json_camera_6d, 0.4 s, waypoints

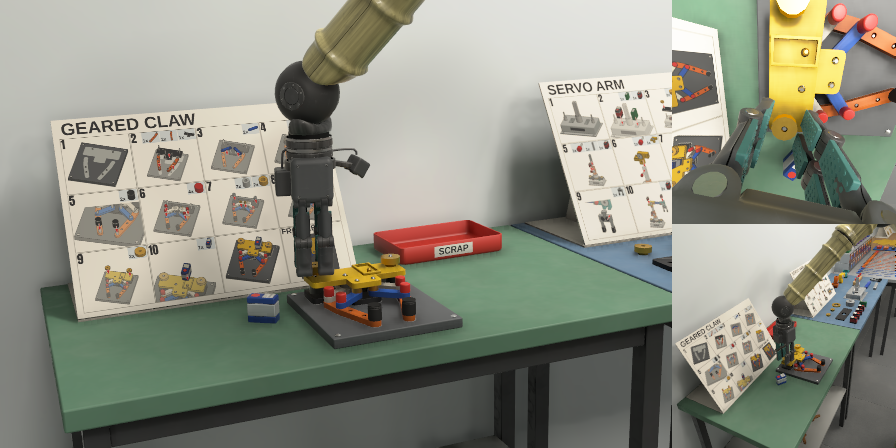R -31 48 1293, 3 97 24, 10 24 -97, 34. Base. Camera 1188, -4 -97 -24
{"arm": {"position": [-0.031, 0.048, 1.293], "rotation": [0.994, -0.055, 0.092, 0.102, 0.237, -0.966], "gripper": 0.034}, "base": [0.000, 0.000, 0.000]}

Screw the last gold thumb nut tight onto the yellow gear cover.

{"arm": {"position": [-0.031, 0.049, 1.292], "rotation": [0.900, -0.138, 0.413, 0.434, 0.207, -0.877], "gripper": 0.034}, "base": [0.000, 0.000, 0.000]}
